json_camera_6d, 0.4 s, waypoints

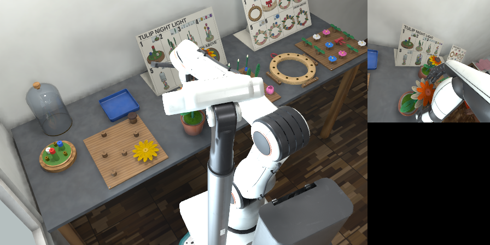R 29 -136 1307, 5 64 76, 20 -76 63, 104, tips 21 4 177, 34 130 178, 9 129 178, -14 58 84, -30 57 76. Base. Camera 1153, -5 -65 -76
{"arm": {"position": [0.029, -0.136, 1.307], "rotation": [-0.979, -0.116, 0.166, 0.195, -0.756, 0.625], "gripper": 0.104, "thumb": [0.021, 0.004, 0.177], "index": [0.034, 0.130, 0.178], "middle": [0.009, 0.129, 0.178], "ring": [-0.014, 0.058, 0.084], "little": [-0.030, 0.057, 0.076]}, "base": [0.000, 0.000, 0.000]}

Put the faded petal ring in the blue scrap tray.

{"arm": {"position": [-0.009, -0.162, 1.300], "rotation": [-0.979, -0.115, 0.167, 0.195, -0.754, 0.627], "gripper": 0.089, "thumb": [0.022, 0.016, 0.177], "index": [0.034, 0.124, 0.178], "middle": [0.009, 0.122, 0.177], "ring": [-0.015, 0.059, 0.080], "little": [-0.030, 0.059, 0.072]}, "base": [0.000, 0.000, 0.000]}
